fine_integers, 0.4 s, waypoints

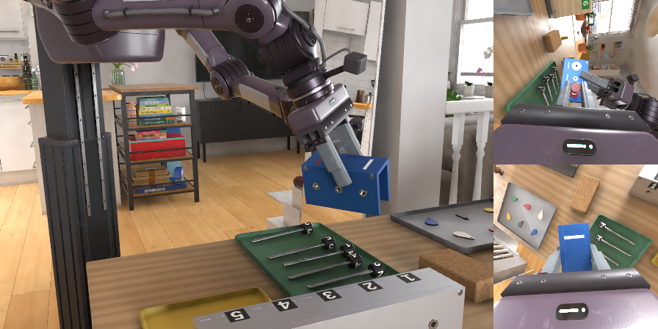R 736 -215 144, 41 20 -89, -9 -96 -26, 53. L 695 -122 144, 62 -76 -20, -1 -25 97, 19. Camera 935 -895 303, -48 85 -21, 88 48 -2
73621,-21466,14414,-28360,2106,-5875,5278,69479,-12157,14363,17496,4582,6076,1852

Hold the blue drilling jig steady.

73596,-21515,14548,-28346,2113,-5879,4278,69225,-15319,13576,17485,4583,6082,0
